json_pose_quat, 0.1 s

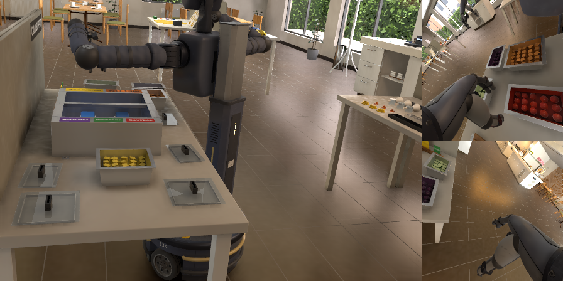R 370 -369 220, -1 0 -100, 96 26 0, 96, tips 15 -11 123, 24 106 124, 7 106 125, -10 40 66, -21 39 60. L 459 262 150, 0 0 -100, 2 100 0, 60, tips 15 -9 124, 24 -84 125, 6 -84 125, -10 -40 66, -21 -39 59. Base. Camera -1103 1627 576, 51 -79 -34, -82 -57 9
{"right": {"position": [0.370, -0.369, 0.220], "rotation": [0.003, -0.607, -0.795, 0.001], "gripper": 0.096, "thumb": [0.015, -0.011, 0.123], "index": [0.024, 0.106, 0.124], "middle": [0.007, 0.106, 0.125], "ring": [-0.010, 0.040, 0.066], "little": [-0.021, 0.039, 0.060]}, "left": {"position": [0.459, 0.262, 0.150], "rotation": [0.001, 0.008, 1.000, 0.000], "gripper": 0.060, "thumb": [0.015, -0.009, 0.124], "index": [0.024, -0.084, 0.125], "middle": [0.006, -0.084, 0.125], "ring": [-0.010, -0.040, 0.066], "little": [-0.021, -0.039, 0.059]}, "base": [0.000, 0.000, 0.000]}

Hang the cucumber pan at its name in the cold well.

{"right": {"position": [0.374, -0.356, 0.218], "rotation": [0.006, -0.600, -0.800, 0.007], "gripper": 0.077, "thumb": [0.015, 0.004, 0.124], "index": [0.024, 0.092, 0.125], "middle": [0.007, 0.094, 0.125], "ring": [-0.010, 0.040, 0.065]}, "left": {"position": [0.469, 0.259, 0.150], "rotation": [0.006, 0.030, 0.999, 0.010], "gripper": 0.059, "thumb": [0.015, -0.010, 0.124]}}
